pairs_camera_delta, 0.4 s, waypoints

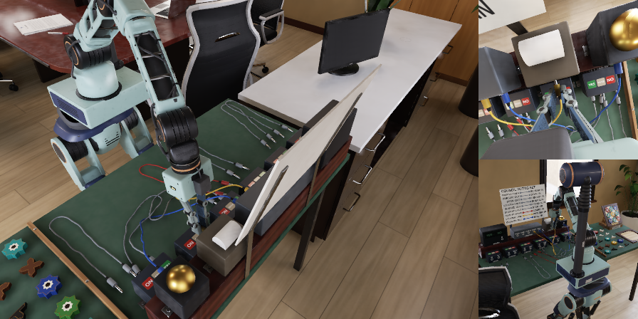R -98 158 839, 9 80 59, -62 51 -60, 12. Base. Camera 833, 3 -74 -67

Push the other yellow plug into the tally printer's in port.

position x=+20 y=+11 z=-11 rotation rx=-0.7 ry=+0.4 rz=-0.6 grip=-12
